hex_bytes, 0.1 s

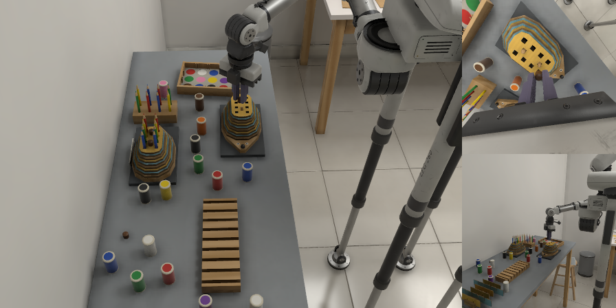R 26 889 1083, 0 100 1, 83 0 -55, 14. Base. Camera 1032, 0 72 69, 100 0 0

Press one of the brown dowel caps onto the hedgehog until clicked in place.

800800800800800800E61800800800
